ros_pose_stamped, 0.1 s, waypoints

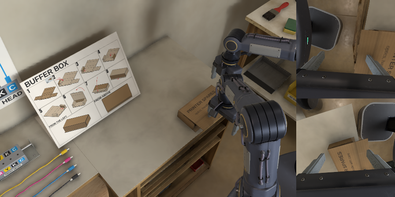R 504 25 108, -9 5 -99, -99 -7 9, 110. L 363 118 73, -8 -2 -100, 96 26 -8, 110. Base. Camera -88 682 1096, 53 -28 -80, -44 -90 2
right_pose: {position: {x: 0.5042, y: 0.0251, z: 0.1081}, orientation: {x: 0.730, y: -0.681, z: -0.052, w: 0.012}}
right_gripper: {position: 0.1097}
left_pose: {position: {x: 0.3635, y: 0.1178, z: 0.0728}, orientation: {x: -0.609, y: -0.792, z: 0.032, w: 0.024}}
left_gripper: {position: 0.1096}
base: {forward: 0.0000, left: 0.0000, turn_left: 0.000}

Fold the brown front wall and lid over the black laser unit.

right_pose: {position: {x: 0.5284, y: 0.0482, z: 0.0932}, orientation: {x: 0.765, y: -0.634, z: -0.077, w: 0.082}}
left_pose: {position: {x: 0.3632, y: 0.1180, z: 0.0722}, orientation: {x: -0.609, y: -0.792, z: 0.033, w: 0.025}}
left_gripper: {position: 0.1097}
base: {forward: 0.0002, left: 0.0000, turn_left: 0.000}
